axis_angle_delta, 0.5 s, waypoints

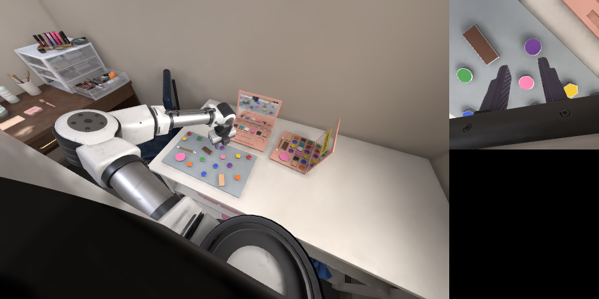R 655 249 68, 15 16 -98, 79 -61 2, 36. Base. Camera 239 32 622, 56 27 -78, 43 -90 0

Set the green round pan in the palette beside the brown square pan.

position: -7.9 6.4 -1.9; rotation: 0.24 -0.18 -0.95 13.7
base: 0.0 0.0 0.0
